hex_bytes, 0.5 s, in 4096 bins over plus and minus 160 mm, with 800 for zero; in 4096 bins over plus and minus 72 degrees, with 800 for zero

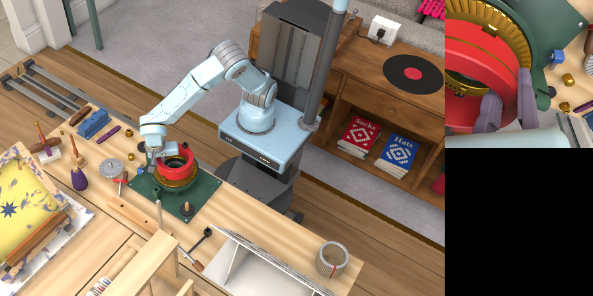R -182 1303 991, -1 100 -1, -98 -1 -19, 17. Base. Camera 1423, 3 77 63, 100 -4 0

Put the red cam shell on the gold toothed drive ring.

80181F8BF8167EA7F2FFF800800800
